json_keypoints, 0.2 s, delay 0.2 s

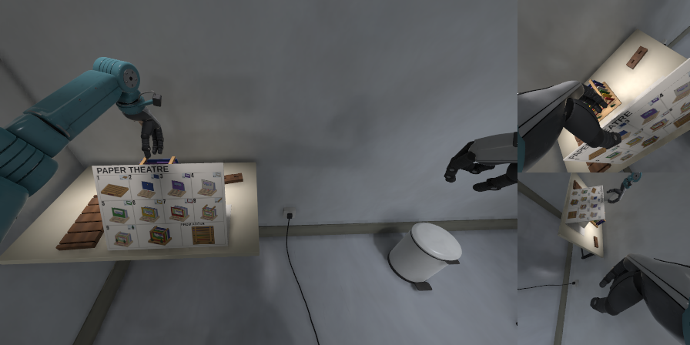R 454 -344 1182, 28 -16 -95, 47 88 -1, 14, tips 15 26 124, 15 67 126, 6 43 74. L 576 408 1092, -44 -3 -90, -87 -22 44, 55, tips 15 -12 124, 21 -82 126, 4 -82 125. Base. Camera 130 12 1440, 75 11 -66, 14 -99 0
{"right": {"points": [420.2, -325.3, 1295.2, 445.7, -359.1, 1181.6, 461.9, -328.8, 1181.4], "thumb": [15.0, 25.9, 124.3], "index": [15.1, 67.2, 125.5], "middle": [6.5, 43.2, 74.0]}, "left": {"points": [629.2, 411.4, 1199.2, 543.4, 399.7, 1108.0, 609.3, 415.9, 1075.1], "thumb": [15.2, -11.6, 124.4], "index": [21.3, -82.1, 125.6], "middle": [4.0, -81.9, 125.4]}, "base": [0.0, 0.0, 0.000]}

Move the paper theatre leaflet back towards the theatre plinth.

{"right": {"points": [419.8, -325.0, 1295.6, 445.3, -358.9, 1182.1, 461.6, -328.4, 1181.9], "index": [14.9, 66.6, 125.5], "middle": [6.4, 43.1, 74.0]}, "left": {"points": [599.9, 427.1, 1250.6, 514.1, 415.5, 1159.4, 579.9, 431.8, 1126.5], "thumb": [15.6, -11.3, 124.3], "middle": [4.1, -81.8, 125.4]}}
